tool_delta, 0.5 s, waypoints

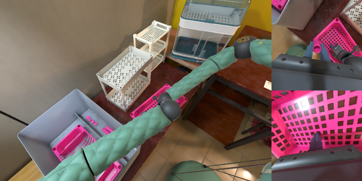R 128 889 380, -18 97 -16, 72 24 65, 0. L 69 670 243, -27 96 6, 24 0 97, 23. Base. Camera 904, -3 82 58, 100 3 0

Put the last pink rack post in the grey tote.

R499504514499500500500 L515500447500498502478 B500500500
